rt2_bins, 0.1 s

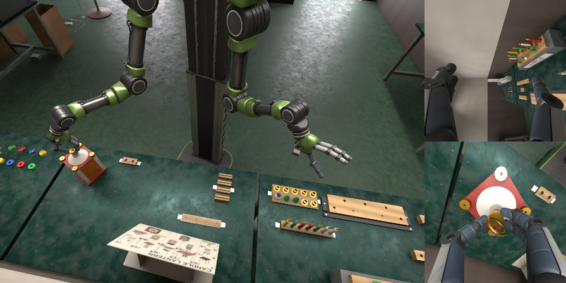R 565 -463 236, 0 0 -100, -73 68 0, 20, tips 0 -19 145, 12 17 146, -12 18 146. L 340 664 512, 49 86 -14, -8 -12 -99, 126, tips 0 75 145, 12 -74 147, -12 -74 147. Base. Camera 852 406 1176, -54 -21 -81, -39 92 3

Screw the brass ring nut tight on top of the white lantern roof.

0 128 128 126 128 128 128 245 128 128 128 128 128 128 128 128 128 128 128 128 128 128 128 0 128 128 128 128 128 128 128 128 128 128 128 128
